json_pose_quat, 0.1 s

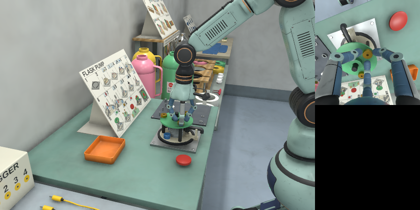R 387 39 110, 1 -1 -100, 73 68 0, 29, tips 0 -23 147, 19 11 147, -20 11 147. Base. Camera 222 915 568, 26 -87 -41, -96 -29 1
{"arm": {"position": [0.387, 0.039, 0.110], "rotation": [0.006, 0.398, 0.917, -0.001], "gripper": 0.029, "thumb": [0.000, -0.023, 0.147], "index": [0.019, 0.011, 0.147], "middle": [-0.020, 0.011, 0.147]}, "base": [0.000, 0.000, 0.000]}

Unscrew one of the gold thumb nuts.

{"arm": {"position": [0.387, 0.038, 0.110], "rotation": [0.004, 0.617, 0.787, 0.000], "index": [0.019, 0.011, 0.146], "middle": [-0.020, 0.012, 0.147]}}
